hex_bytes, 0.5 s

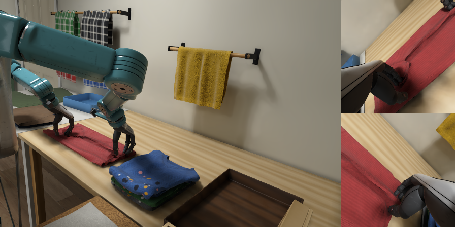R -163 431 865, -11 98 -14, 62 17 77, 31, tips 15 24 124, 21 70 126, 4 70 125. L -461 430 1006, -11 99 -13, -62 -17 -77, 30, tips 15 -24 124, 21 -69 126, 4 -69 125. Base. Camera 462, 2 28 96, 100 -8 0

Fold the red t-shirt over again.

81A7A87117C17FD7FE9CF80A7E17FF8008178008008198017F491E83F800800800AFE800800800800800800800800800800800800
